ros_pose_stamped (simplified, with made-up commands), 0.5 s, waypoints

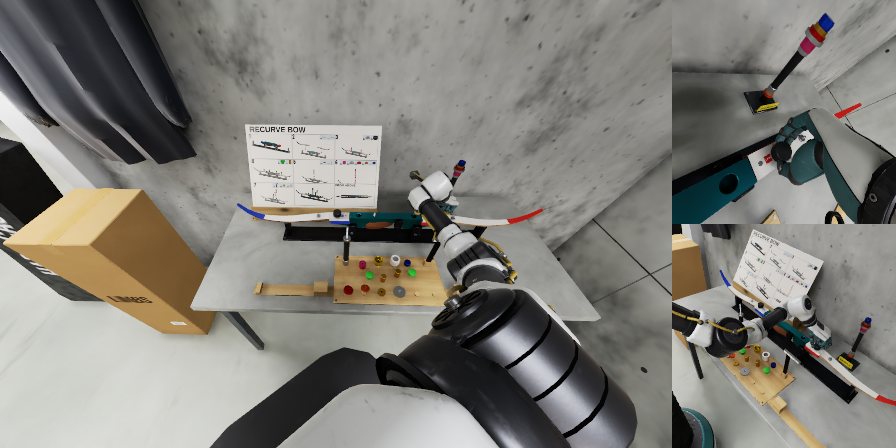R 358 -731 132, 0 0 -100, 1 -100 0, 22, tips 6 29 123, 24 64 125, 7 68 125, -10 42 56, -22 41 51. Base. Head -34 47. Camera 58 -52 756, 56 -38 -73, -57 -82 0
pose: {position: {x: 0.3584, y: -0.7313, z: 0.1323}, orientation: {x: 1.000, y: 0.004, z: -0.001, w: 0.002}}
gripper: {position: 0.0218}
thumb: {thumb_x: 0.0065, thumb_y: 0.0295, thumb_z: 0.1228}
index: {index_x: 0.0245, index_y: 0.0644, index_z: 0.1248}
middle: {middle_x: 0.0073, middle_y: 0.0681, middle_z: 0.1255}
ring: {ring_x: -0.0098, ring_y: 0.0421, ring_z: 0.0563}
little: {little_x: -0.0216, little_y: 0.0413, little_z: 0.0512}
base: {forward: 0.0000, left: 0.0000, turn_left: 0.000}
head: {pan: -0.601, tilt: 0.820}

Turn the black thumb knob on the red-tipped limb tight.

pose: {position: {x: 0.3574, y: -0.7311, z: 0.1319}, orientation: {x: 1.000, y: -0.001, z: -0.003, w: 0.001}}
gripper: {position: 0.0071}
thumb: {thumb_x: 0.0121, thumb_y: 0.0343, thumb_z: 0.1221}
index: {index_x: 0.0236, index_y: 0.0631, index_z: 0.1240}
middle: {middle_x: 0.0059, middle_y: 0.0643, middle_z: 0.1244}
ring: {ring_x: -0.0099, ring_y: 0.0417, ring_z: 0.0563}
little: {little_x: -0.0210, little_y: 0.0405, little_z: 0.0516}
base: {forward: -0.0002, left: 0.0000, turn_left: 0.000}
